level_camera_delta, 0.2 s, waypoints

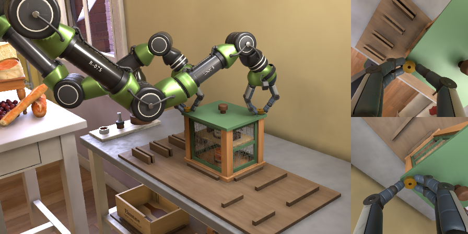R 250 470 1337, -1 99 14, -100 -1 -5, 19, tips 0 -19 144, 12 18 146, -12 16 146. L 14 471 1394, 4 99 13, 94 1 -33, 20, tips 0 20 144, 12 -17 146, -12 -17 146. Base. Camera 688, -2 34 94, 100 6 0

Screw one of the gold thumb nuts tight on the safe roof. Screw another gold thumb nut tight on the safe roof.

R500501498499573500485t500508498i500494498m500491497 L500500500500561500485t500494498i500506498m500506498 B500500500
